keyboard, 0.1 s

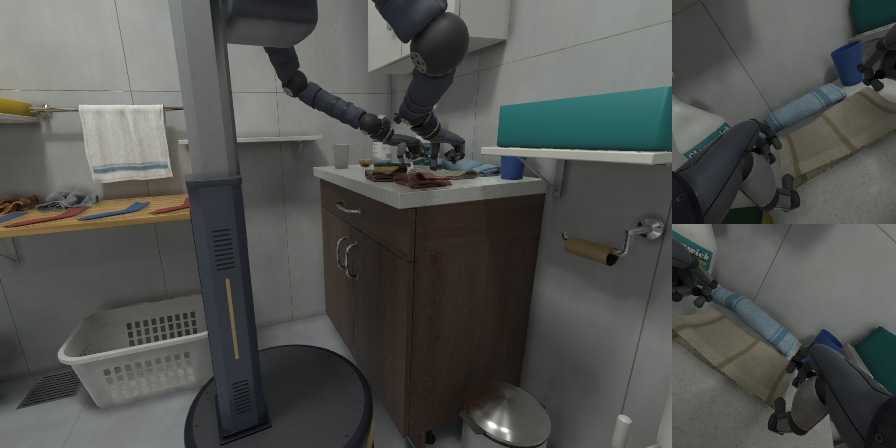R 330 105 999, 20 96 18, 90 -26 36, 24, tips 17 20 106, 17 75 108, 6 44 75, -10 40 66, -21 39 60. L 283 112 1185, 34 93 -13, -93 31 -21, 25, tips 17 -19 106, 17 -74 108, 6 -44 74, -10 -40 66, -21 -39 60. Base. Camera 1000, -1 26 97, 100 3 0

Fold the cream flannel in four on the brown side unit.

R> a2 r3 s1 j1 L> a3 r3 s1
